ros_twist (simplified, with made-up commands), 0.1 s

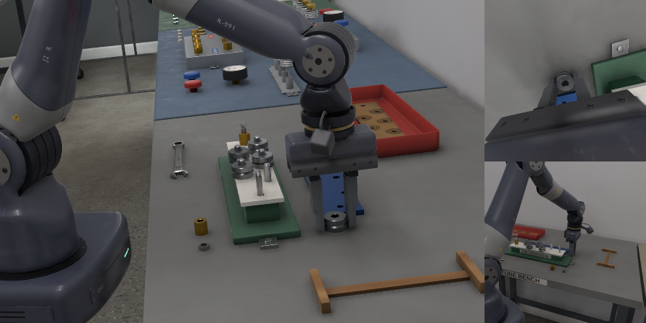R 533 -56 14, 0 0 -100, -96 -27 0, 31. Base. Camera 620 -1034 454, -19 92 -34, 98 17 -9

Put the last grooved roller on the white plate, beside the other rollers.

twist: {linear: {x: -0.001, y: 0.002, z: 0.140}, angular: {x: 0.00, y: 0.00, z: 0.00}}
gripper: {position: 0.000}
cmd_vel: {linear: {x: 0.000, y: 0.000}, angular: {z: 0.00}}
